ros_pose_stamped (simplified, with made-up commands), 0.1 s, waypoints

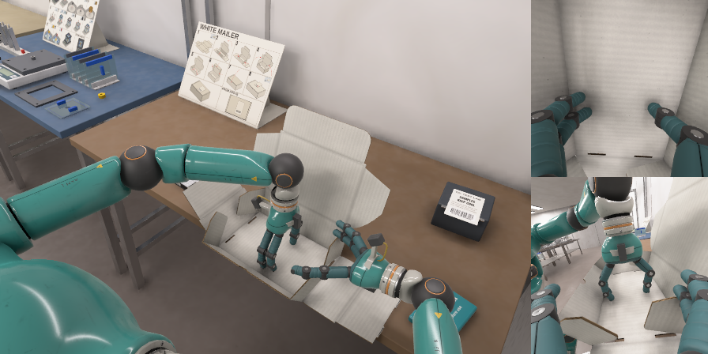R 486 -266 958, 15 98 -10, 98 -16 -12, 126, tips 0 -88 137, 12 87 139, -12 82 142. L 510 -170 869, -1 0 -100, 99 -15 -1, 82, tips 0 49 145, 12 -55 146, -12 -47 146. Base. Camera -74 -439 1577, 70 38 -60, 48 -87 1
right_pose: {position: {x: 0.4857, y: -0.2659, z: 0.9580}, orientation: {x: -0.590, y: -0.450, z: -0.480, w: 0.468}}
right_gripper: {position: 0.1261}
right_thumb: {thumb_x: 0.0000, thumb_y: -0.0883, thumb_z: 0.1374}
right_index: {index_x: 0.0115, index_y: 0.0871, index_z: 0.1387}
right_middle: {middle_x: -0.0115, middle_y: 0.0817, middle_z: 0.1416}
left_pose: {position: {x: 0.5103, y: -0.1696, z: 0.8688}, orientation: {x: -0.759, y: -0.651, z: 0.004, w: 0.002}}
left_gripper: {position: 0.0822}
left_thumb: {thumb_x: 0.0000, thumb_y: 0.0486, thumb_z: 0.1455}
left_index: {index_x: 0.0115, index_y: -0.0548, index_z: 0.1464}
left_middle: {middle_x: -0.0115, middle_y: -0.0467, middle_z: 0.1465}
base: {forward: 0.0000, left: 0.0000, turn_left: 0.000}

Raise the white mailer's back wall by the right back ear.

right_pose: {position: {x: 0.4767, y: -0.2652, z: 0.9383}, orientation: {x: -0.567, y: -0.477, z: -0.497, w: 0.451}}
right_thumb: {thumb_x: 0.0000, thumb_y: -0.0902, thumb_z: 0.1365}
right_index: {index_x: 0.0115, index_y: 0.0893, index_z: 0.1377}
right_middle: {middle_x: -0.0115, middle_y: 0.0821, middle_z: 0.1402}
left_pose: {position: {x: 0.5100, y: -0.1692, z: 0.8549}, orientation: {x: -0.759, y: -0.651, z: 0.005, w: 0.009}}
left_gripper: {position: 0.0905}
left_thumb: {thumb_x: 0.0000, thumb_y: 0.0538, thumb_z: 0.1453}
left_index: {index_x: 0.0115, index_y: -0.0542, index_z: 0.1462}
left_middle: {middle_x: -0.0115, middle_y: -0.0525, middle_z: 0.1467}
base: {forward: 0.0000, left: -0.0001, turn_left: 0.000}
